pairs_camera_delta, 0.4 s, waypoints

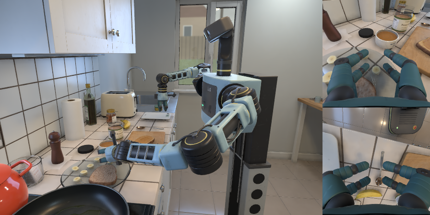R 8 29 1371, 0 97 25, 10 25 -96, 24, tips 19 -20 109, 19 20 109, -19 20 109, -19 -20 109. L -236 206 925, -50 20 84, 83 -16 54, 32, tips 19 24 131, 19 -24 131, -19 -24 131, -19 24 131. Base. Camera 489, 0 -97 -25

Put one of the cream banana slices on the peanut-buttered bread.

R: position x=+0 y=+0 z=+0 grip=+1 thumb thumb_x=+0 thumb_y=+0 thumb_z=+0 index index_x=+0 index_y=+0 index_z=+0 middle middle_x=+0 middle_y=+1 middle_z=+0 ring ring_x=+0 ring_y=+0 ring_z=+0 | L: position x=+1 y=+23 z=+7 rotation rx=-0.1 ry=+4.8 rz=+1.2 grip=+1 thumb thumb_x=+0 thumb_y=+0 thumb_z=+0 index index_x=+0 index_y=+0 index_z=+1 middle middle_x=+0 middle_y=+0 middle_z=+1 ring ring_x=+0 ring_y=+0 ring_z=+0 | base forward=+0 left=+0 turn_left=+0.0
